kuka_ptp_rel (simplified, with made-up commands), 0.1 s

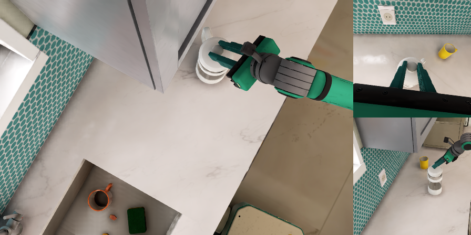R joints 0 79 -68 107 -115 79 27, 492 562 246, 18 63 -76, 96 -27 0, 30. Camera 184 548 1270, 10 4 -99, 41 -91 0

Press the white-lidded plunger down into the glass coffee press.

PTP_REL {A1 0.10, A2 -0.42, A3 -0.46, A4 0.08, A5 -0.46, A6 -0.34, A7 -0.02}
GRIP(0.2)
